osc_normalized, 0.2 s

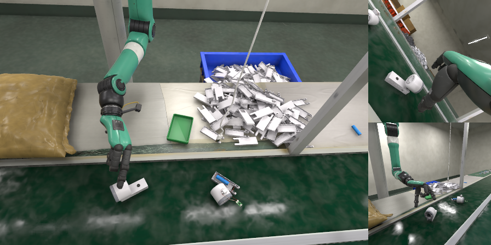R 441 -466 871, 26 -60 -76, 82 -28 50, 85, tips 21 -14 152, 22 129 153, 9 54 95. Camera 766 -595 1532, -35 50 -79, 76 64 7

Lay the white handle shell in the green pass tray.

[0.000, 0.000, 0.000, 0.000, 0.000, 0.000, -0.42, 0.000, 0.000, 0.000, 0.000, 0.000, 0.000, -0.001, -0.003, -0.011]
